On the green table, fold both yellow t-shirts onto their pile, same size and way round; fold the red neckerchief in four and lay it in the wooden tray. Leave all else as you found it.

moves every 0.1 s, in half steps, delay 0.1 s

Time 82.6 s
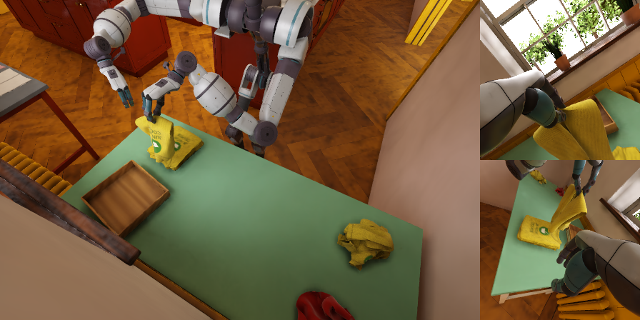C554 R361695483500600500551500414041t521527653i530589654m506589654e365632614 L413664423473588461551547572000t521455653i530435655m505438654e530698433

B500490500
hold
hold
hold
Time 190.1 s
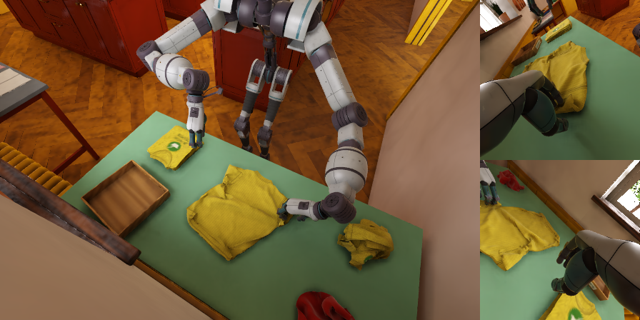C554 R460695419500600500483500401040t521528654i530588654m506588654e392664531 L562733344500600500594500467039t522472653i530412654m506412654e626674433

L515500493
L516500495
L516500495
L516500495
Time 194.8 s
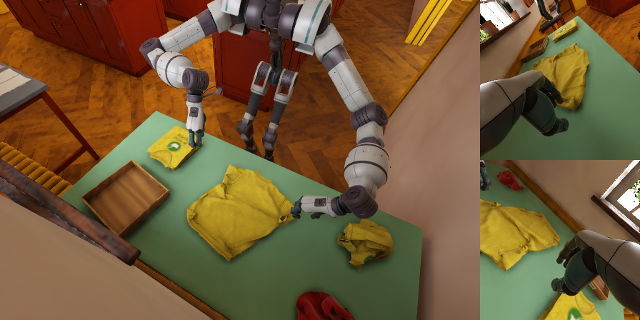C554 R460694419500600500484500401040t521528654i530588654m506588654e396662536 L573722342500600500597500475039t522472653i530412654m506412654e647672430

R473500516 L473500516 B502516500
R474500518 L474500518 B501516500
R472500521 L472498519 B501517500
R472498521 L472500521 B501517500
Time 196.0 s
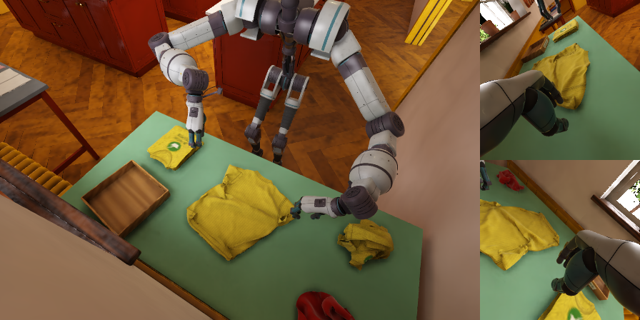C554 R460695419500600500483500401040t521528654i530588654m506588654e407658544 L573722341500600500597500475039t522472653i530412654m506412654e663676419

R468498521 L470500523 B502519500
R470502521 L470502521 B502518500
R470502521 L470500521 B501518500
R470500523 L470498521 B502518500
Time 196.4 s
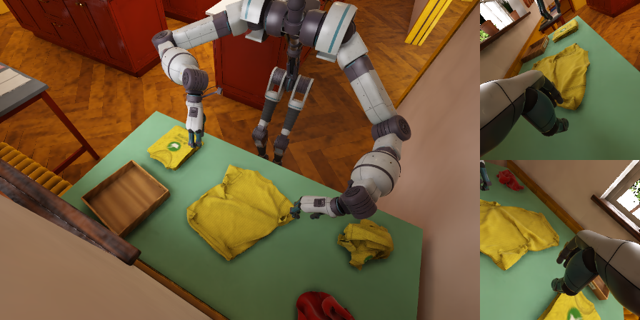C554 R459695419500600500483500401040t521528654i530588654m506588654e411656547 L572722342500600500597500475039t522472653i530412654m506412654e668677415

R470500523 L468500523 B502518500
R470500521 L470500521 B502518500
R470500519e493484533 L472502519 B501518500
R472500519 L472500519 B501517500
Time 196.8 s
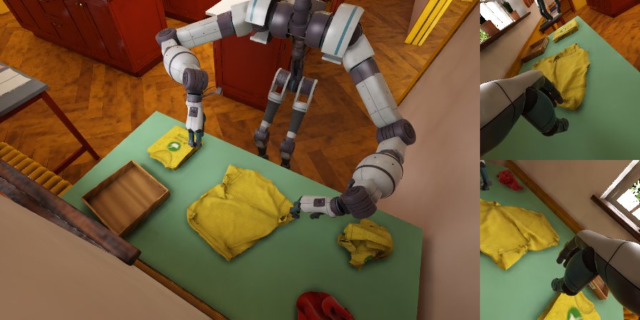C554 R459695419500600500483500401040t521528654i530588654m506588654e416654549 L572722342500600500597500475039t522472653i530412654m506412654e673679411

R474498518 L474500520 B501517500
R474500520 L472498521 B502516500
R474500518 L474500518 B502516500
R475502516 L475502514 B502515500
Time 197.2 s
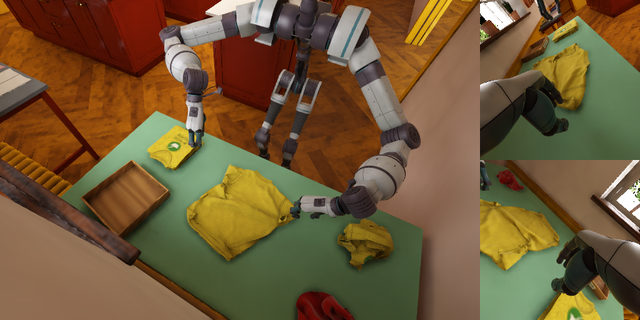C554 R460694419500600500483500401040t521528654i530588654m506588654e420652551 L572722342500600500597500475039t522472653i530412654m506412654e677680407

R475502514500502500500 L477502514 B501514500
R477500516 L477498516 B501513500
R477498516 L477498516 B501512500
R479500516 L479498514 B501512500
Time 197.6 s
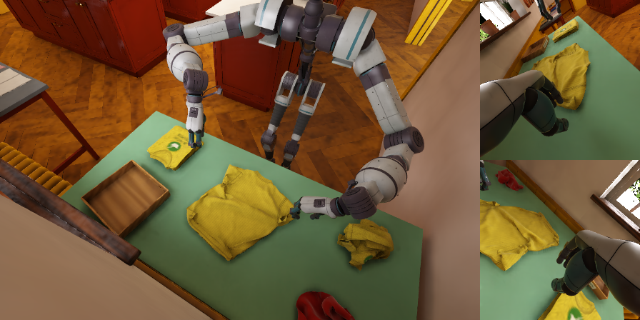C554 R459695419500600500483500402040t521528654i530588654m506588654e424650553 L572722342500600500597500475039t522472653i530412654m506412654e679681404

R481500512 L481500512 B501511500
R483502512 L483500512 B501511500
R485500509 L485500511 B501510500
R487500511 L487500509 B501509500
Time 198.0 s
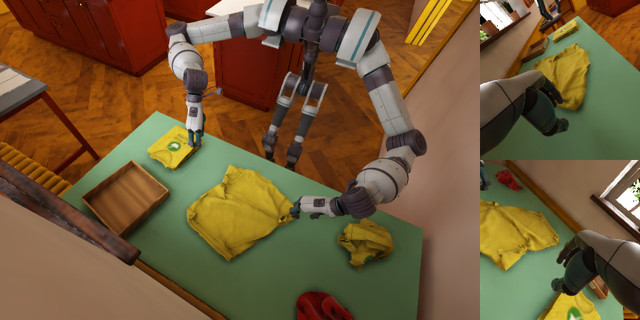C554 R459695419500600500483500402040t521528654i530588654m506588654e428649554 L572722342500600500597500475039t522472653i530412654m506412654e682682402

R489498509 L489500509e498496496 B501507500
R489500507 L489500507 B500506499
R489502507 L491500507 B500505500
R491500507 L493502507 B500505500
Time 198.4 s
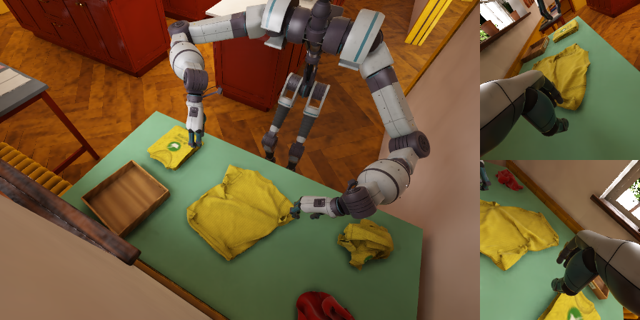C554 R459695419500600500483500402040t521528654i530588654m506588654e430648555 L572722342500600500597500475039t522472653i530412654m506412654e683682400

R494498505 L494500505 B501504500
R496500500
L496500500 B500501500
hold
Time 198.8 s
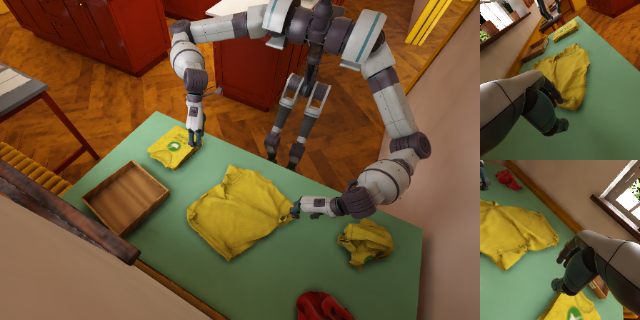C554 R459694419500600500482500402040t521528654i530588654m506588654e431648555 L572722341500600500597500475039t522472653i530412654m506412654e684682399

hold
R500498502
hold
hold
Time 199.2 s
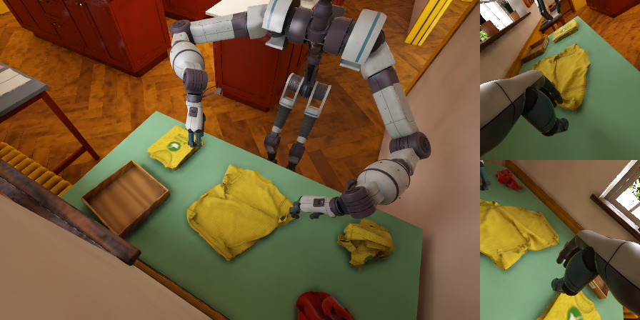C554 R459694419500600500482500402040t521528654i530588654m506588654e431648556 L572722342500600500597500475039t522472653i530412654m506412654e684682399

hold
hold
R508506495500494500500 L496500504500494500500
R519512488500488500500t500496500i500504500m500504500 L493500509500488500500
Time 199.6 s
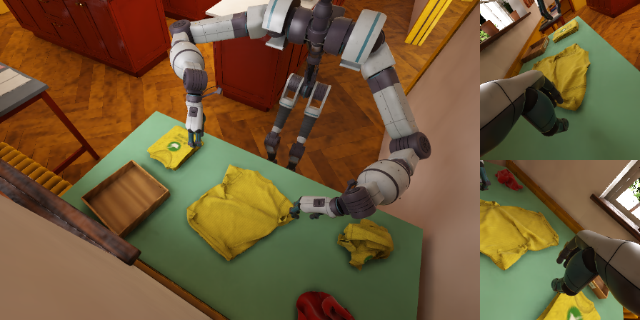C554 R459695419500600500484500401040t521528654i530588654m506588654e431648555 L572722342500600500597500476039t522472653i530412654m506412654e684682399

R530520481500482500500t500493500i500507500m500507500 L489500513500482500500
R536524475500476500500t500493500m500507500 L487500515500478500500
R540526472500474500500 L486498519500474500500
R542528472500472500500 L486500519500472500500
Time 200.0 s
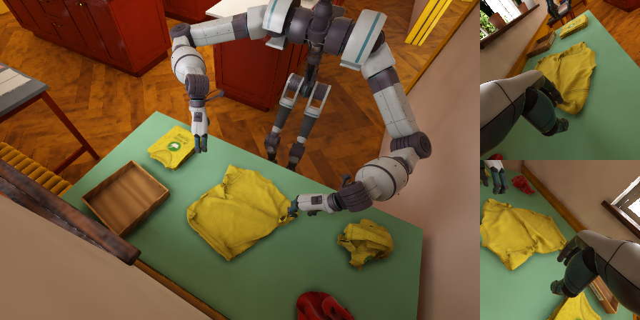C554 R466699415500600500499500400053t521521653i530595654m506595655e432652550 L569722345500600500600500491039t522472653i530412654m506412654e686684401

R542526474500472500500 L486500519500472502500
R542528474500472500500 L484500520500474502500
R542526474498474500500 L484500520498474502500
R542528474498474500500 L484500520498474500500
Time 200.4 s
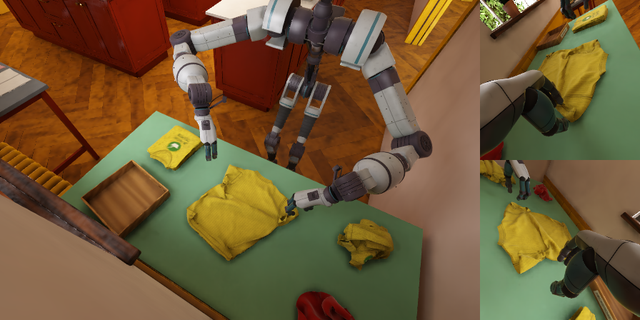C554 R475705409500600500518500402054t521521653i530595654m506596655e433656543 L566722349500600500600500510039t522472653i530412654m506412654e689685403

R540526474500474500500e505514463 L484500520500474500500
R538526477500472498500e507512461 L483500518500474500500
R540526476500472498500e509516461 L483502518500474500500
R538526477500472500500e511520461 L483500518500474500500
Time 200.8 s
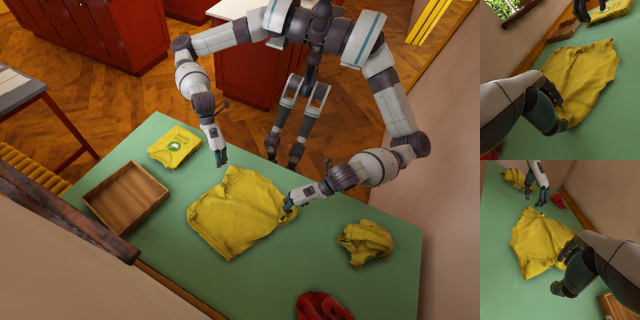C554 R483710405500600500536500407054t521521653i530595654m506596655e434659535 L563722352500600500596500528039t522472653i530412654m506412654e689687405

R540526476500472500500e510518459 L484502520500476500500
R538526477500470500500 L484506520500480502500
R538526477500468500500 L484514520500484500500
R538524479500466500500 L483520518498484500500
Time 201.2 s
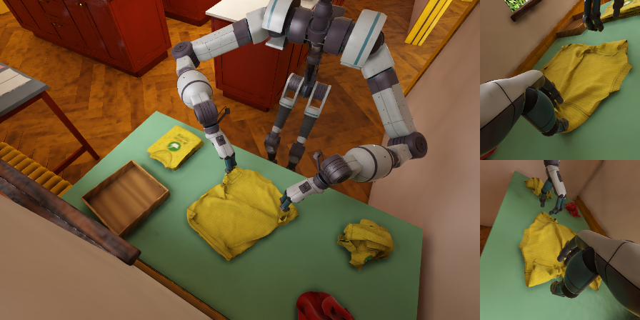C554 R491715400500600500555500417054t521521653i530595654m506596655e437663526 L560723356500600501591500542039t522472653i530412654m506412654e688690407

R536524479500466500500 L481524518498484500500
R538524479500466500500 L481528518500484500500
R538526479500468500500 L484532520500484500500
R534524479500468500500 L483532518500484500500
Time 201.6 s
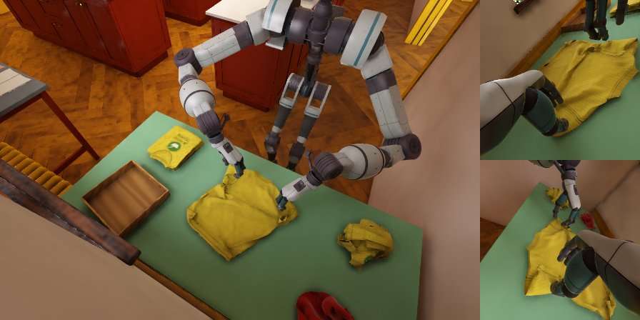C554 R498720396500600500573500432054t521521653i530595654m506596655e440667517 L556729360500600500586500552039t522472653i530412654m506412654e685695409

R529520483500474500500 L485528515500486500500
R521512488500480500500 L489520511500490500500
R511508493500490500500 L495512507
hold
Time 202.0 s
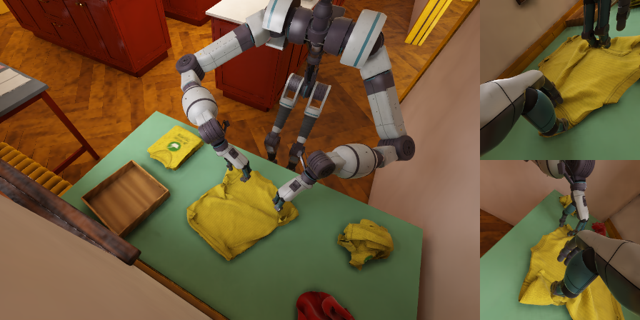C554 R503723393500600500582500443054t521521653i530595654m506596655e443669511 L554733362500600501582500558039t522472653i530412654m506412654e683699412

L500500500498500500500
hold
hold
R500508504505500508500 L502502500
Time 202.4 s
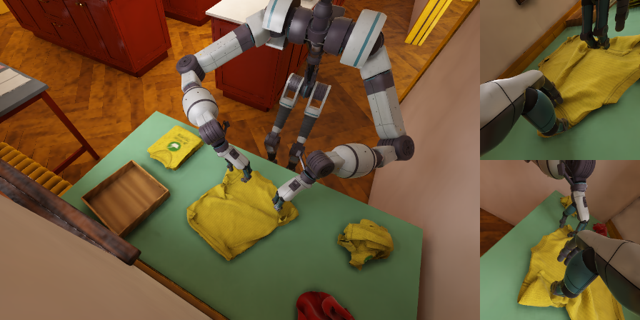C554 R503723393500600500582500443054t521521653i530595654m506596655e443669511 L554733362500600500582500558039t522472653i530412654m506412654e683699412

R503516508511500515500e500482478 L504504502
R507522509514500521500 L504504502
R507520507514500523500 L504504502
R507522509514500521500 L504504502
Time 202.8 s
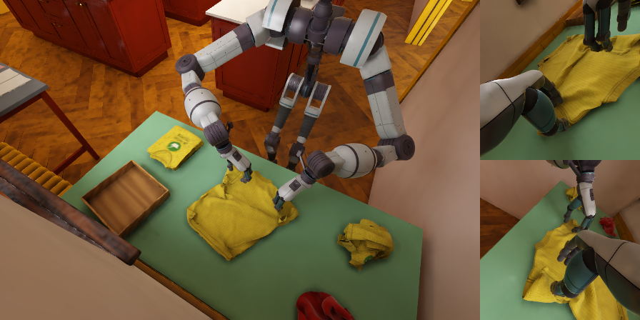C554 R503727395488599508581515444054t521521653i530595654m506596655e444666506 L554734362500600500582500558039t522472653i530412654m506412654e684699412

R503518508514500519500 L504504504
R503512506509500513500 L502502502
hold
R500500500
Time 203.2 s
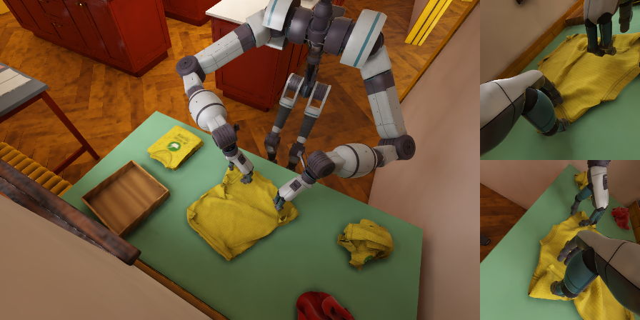C554 R503730396478597515579526445054t521521653i530595654m506596655e445665502 L555734363500600500582500558039t522472653i530412654m506412654e684699413

hold
hold
L500502500
L500504500
L500506500
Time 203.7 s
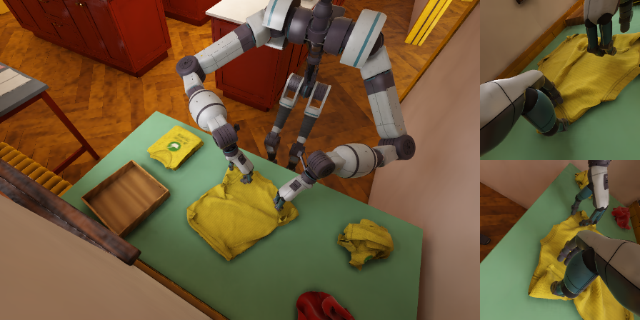C554 R503730396479597514579526445054t521521653i530595654m506596655e445665501 L555735363500600500582500558039t522472653i530412654m506412654e684699413

L500506500
L500506500
L500508500
L500508500
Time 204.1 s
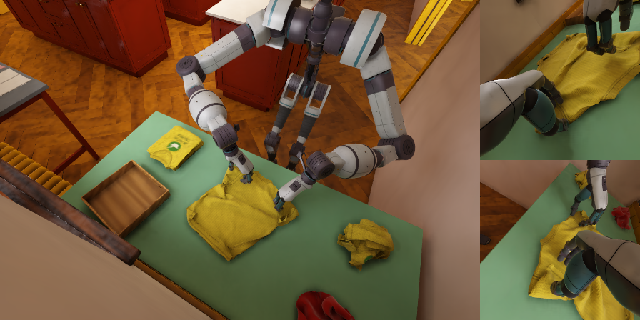C554 R503730396479597514579526445054t521521653i530595654m506596655e445665502 L555736363500600500582500558039t522472653i530412654m506412654e684700413

L500506500
L500506500
hold
Li500500501
hold
Lm500500501
Lt500499500i500502500m500501500
L498506498t500496500i500505500m500505500
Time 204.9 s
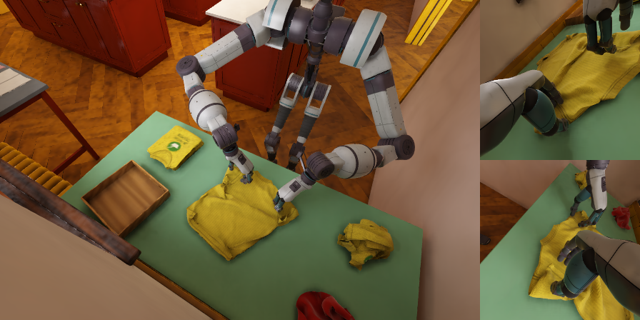C554 R503730397479597514579526445054t521521653i530595654m506596655e445665502 L555736363499600499582501558038t521472653i530413655m506413655e684700413

L496506496i500506500m500505500
L493506495t500496500i500506500m500505500
L493506495t500497500i500507499m500505500
L493506495t500497500i500506499m500505500
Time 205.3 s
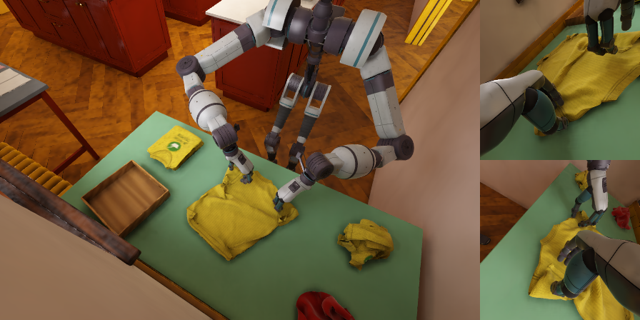C554 R503730397479597514579526445054t521521653i530595654m506596655e445665502 L553736362499600499582501558028t522467653i529420655m506419654e683700413

L495506494t500497500i500506500m500505500
L495506494t500496500m500505500
L493506495t500496500i500504500m500505500
L493506495t500496500i500505500m500504500
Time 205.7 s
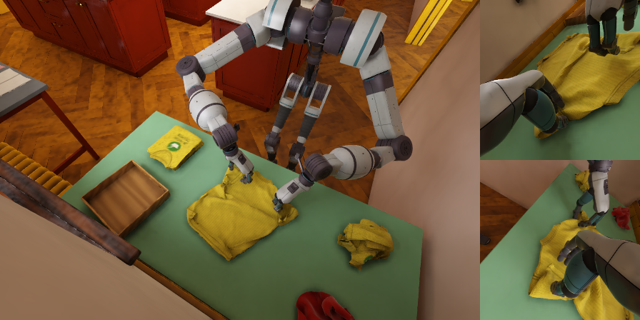C554 R503729397479597514579526445054t521521653i530595654m506596655e445665502 L552736361500600500582501558018t521464653i529426654m506425654e681701412

L493506495t500496500i500504500m500504500
L493506495t500495500i500504500m500504500
L493506493t500495500i500504500m500504500
L493506493t500495500i501504500m500504500
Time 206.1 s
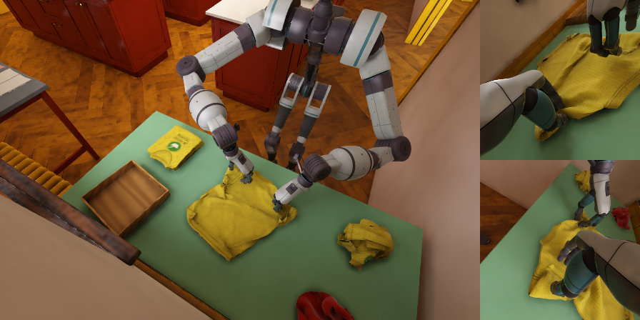C554 R503729397479597514579526445054t521521653i530595654m506596655e445665501 L551736360500600500582500558008t521460653i529432654m506431654e680701412

L493506495t500495500i501504501m500504501
L496506496t500494500i500504501m500504501
Lt500494500i500505500m500504501
Lt500492499m500505500
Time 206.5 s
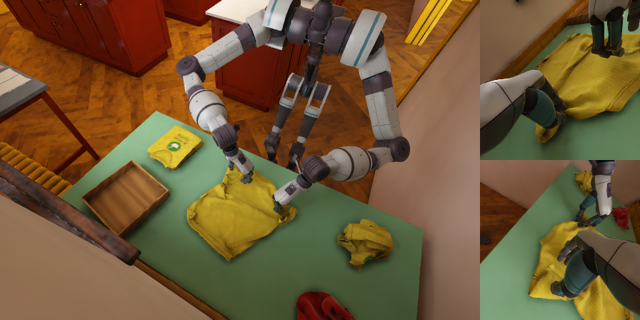C554 R503729397479597514579526445054t521521653i530595654m506596655e445665501 L550736359500600500582500558001t521457654i530437655m506435655e678701411

Lt501492498i500506498m500502499
Lt501483495i499511496m500505497
L502506500t502476492i498516494m501507496
Lt503474491i498517493m501508496
hold
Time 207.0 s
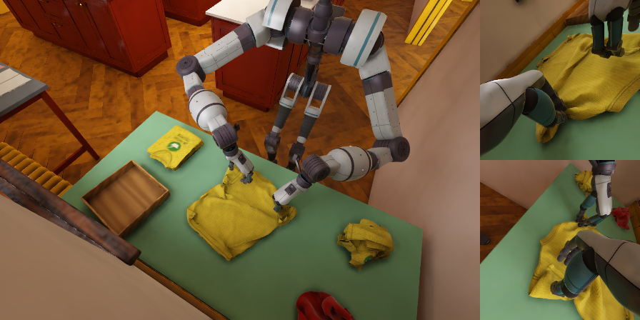C554 R503729397479597514579526445054t521521653i530595654m506596655e445665502 L550736359500600500582500558000t521456654i529437655m506437654e678701411

hold
L502506498t504474491
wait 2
R500508500
R500516502
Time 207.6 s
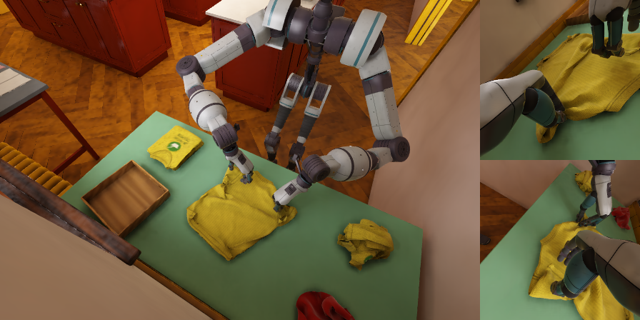C554 R503729397479597514579526445054t521521653i530595654m506596655e445665502 L550736359500600500582500558000t519456654i526437655m506438654e678701411

R498520502502500500500
R498518502
hold
hold
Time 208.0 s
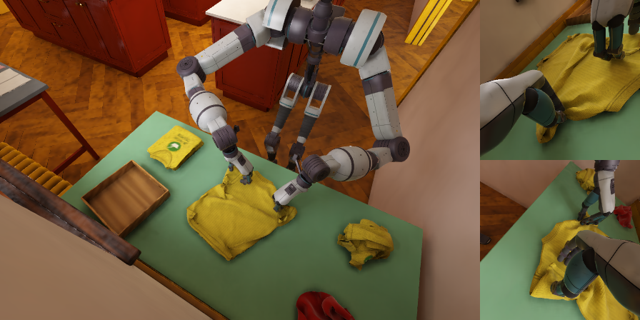C554 R503733397479597515579526445054t521521653i530595654m506596655e445667502 L550736359500600500582500558000t519456654i526437655m506438654e678701411

hold
R500502500
hold
hold
hold
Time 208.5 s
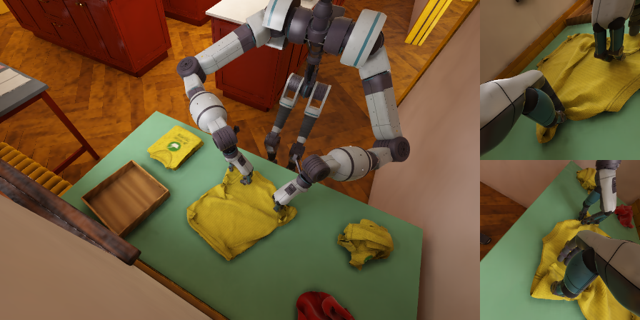C554 R503733397479597515579526445054t521521653i530595654m506596655e445667502 L550736359500600500582500558000t519456654i526437655m506437654e678701411

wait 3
R494500503
R487500507
R475500512
R469502517
R466500519
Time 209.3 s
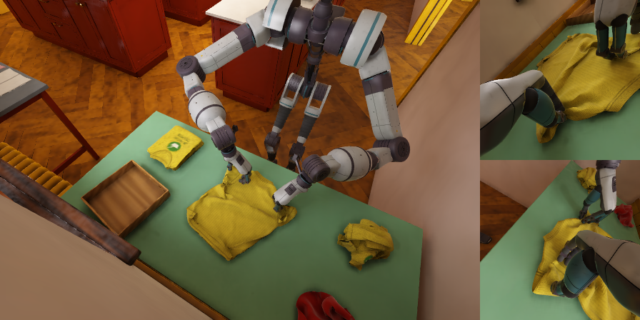C554 R500733399479597515579526445054t521521653i530595654m506596655e444666505 L550736359500600500582500558000t519456654i526437655m506437654e678701411

R466500519
R463500517
R465502517e486488527
R466500519500500500500
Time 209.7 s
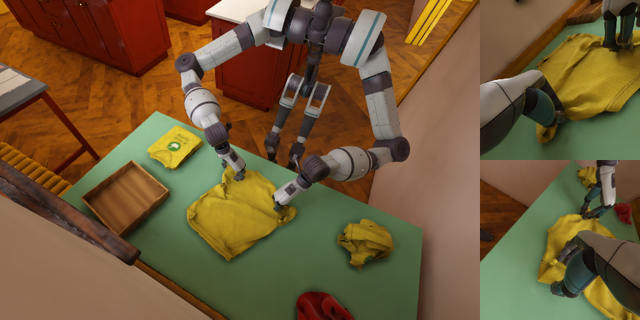C554 R493733403479597515579526445054t521521653i530595654m506596655e441665511 L550736359500600500582500558000t519456654i526437655m506437654e678701411

R465500517
R465500517
R465502517
R465500517
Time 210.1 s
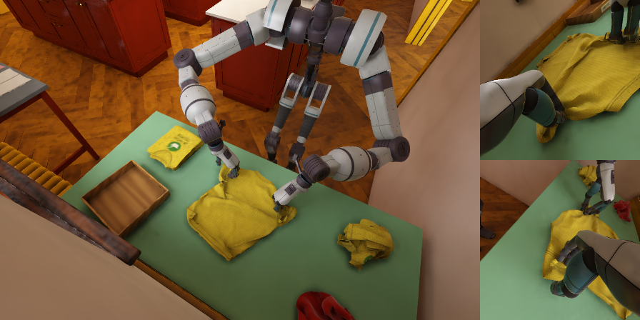C554 R486733407479597515580526445054t521521653i530595654m506596655e439664516 L550736359500600500582500558000t519456654i526437655m506437654e678701411

R464502519
R465500517
R465502517
R463500517500500500500
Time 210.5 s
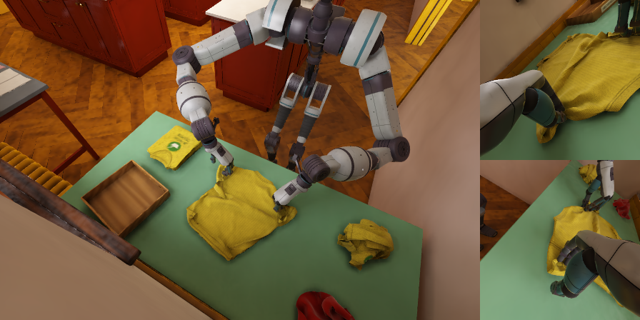C554 R479733410479597515580526445054t521521653i530595654m506596655e437663521 L550736359500600500582500558000t519456654i526437655m506437654e678701411

R461502517
R457502518e490486525
R457502518
R459500516
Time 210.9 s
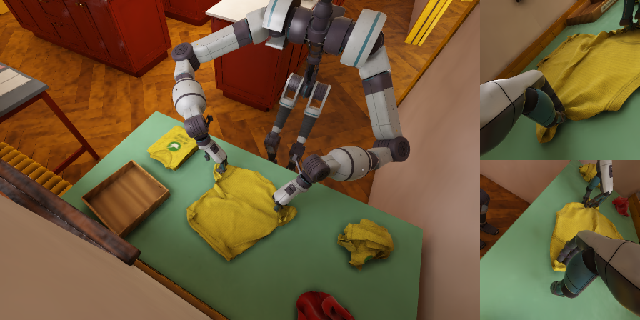C554 R471733414479597514580526445054t521521653i530595654m506596655e436660526 L550736359500600500582500558000t519456654i526437655m506437654e678701411

R463500515
R467500513
R473500512500504500500
R481494510498514496500
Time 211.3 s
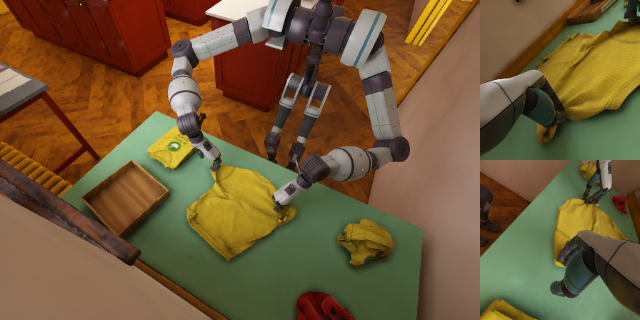C554 R464733417479597514580525445054t521521653i530595654m506596655e435659530 L550736359500600500582500558000t519456654i526437655m506437654e678701411

R485482507495522494500
R489468507493528493500
R491458507493528493500
R495462507495524494500
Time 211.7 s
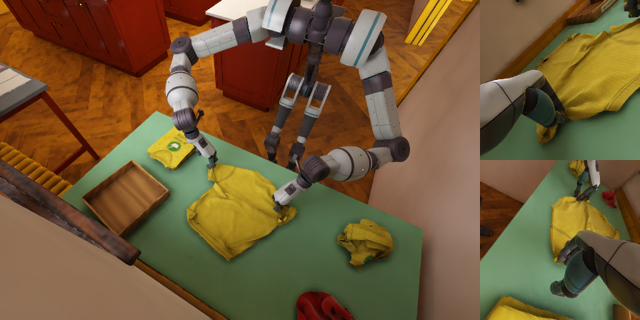C554 R461728419485598514571521432054t521521653i530595654m506596655e433657537 L550736359500600500582500558000t519456654i526437655m506437654e678701411

R498470504496516496500
R500484500498510496500
hold
hold
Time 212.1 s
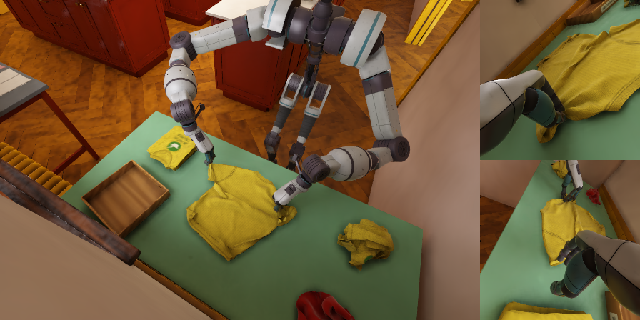C554 R461723420489599513564517425054t521521653i530595654m506596655e433656540 L550736359500600500582500558000t519456654i526437655m506437654e678701411

hold
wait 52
R512500495498506500500t500506500i500498500m500497500
R523500492496512498500t500507500i500496500m500495500e498496504
R539500487494522499500i500496500m500495500
